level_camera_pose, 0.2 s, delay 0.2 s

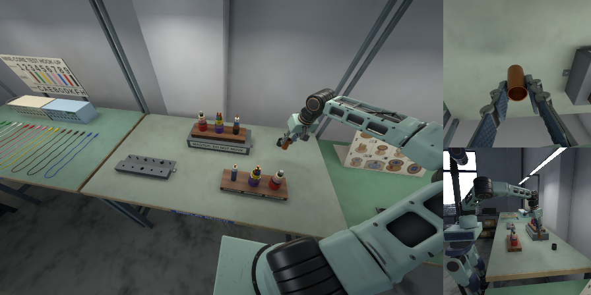R 338 537 533, 0 96 27, -100 1 -6, 31. Base. Head 10 48. Camera 1553, 0 74 67, 100 0 0
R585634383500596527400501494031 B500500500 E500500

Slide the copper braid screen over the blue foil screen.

R563626372500596527400500499022 E501500
